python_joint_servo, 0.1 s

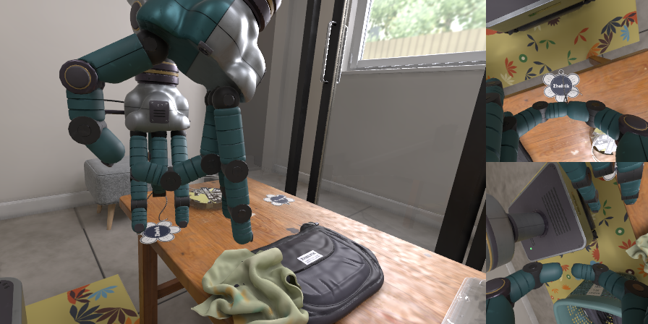R joints -3 58 -22 106 9 47 9, 447 -207 209, -49 22 -84, 76 -36 -54, 14, tips 0 -23 208, 37 164 207, 0 20 210, -37 164 207. L joints -2 71 8 104 -79 29 -26, 575 2 90, 1 1 -100, 33 94 1, 0, tips 0 13 206, 37 -133 230, 0 -9 209, -37 -125 232. Torso joints 13. Camera 364 -522 299, 64 73 -23, 76 -64 8
right.servo_j([-0.045, 1.004, -0.377, 1.847, 0.160, 0.818, 0.149])
right.gripper.move(0.014)
right.move_thumb(0.000, -0.023, 0.208)
right.move_index(0.037, 0.164, 0.207)
right.move_middle(0.000, 0.020, 0.210)
right.move_ring(-0.037, 0.164, 0.207)
left.servo_j([-0.042, 1.246, 0.146, 1.819, -1.384, 0.503, -0.458])
left.gripper.move(0.000)
left.move_thumb(0.000, 0.013, 0.206)
left.move_index(0.037, -0.133, 0.230)
left.move_middle(0.000, -0.009, 0.209)
left.move_ring(-0.037, -0.125, 0.232)
torso.move(0.013)

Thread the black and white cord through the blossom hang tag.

right.servo_j([-0.045, 1.003, -0.377, 1.848, 0.160, 0.817, 0.149])
right.gripper.move(0.015)
right.move_index(0.037, 0.163, 0.207)
left.servo_j([-0.047, 1.245, 0.142, 1.832, -1.387, 0.500, -0.447])
left.move_thumb(0.000, 0.003, 0.200)
left.move_index(0.037, -0.141, 0.224)
left.move_middle(0.000, 0.008, 0.199)
left.move_ring(-0.037, -0.124, 0.232)
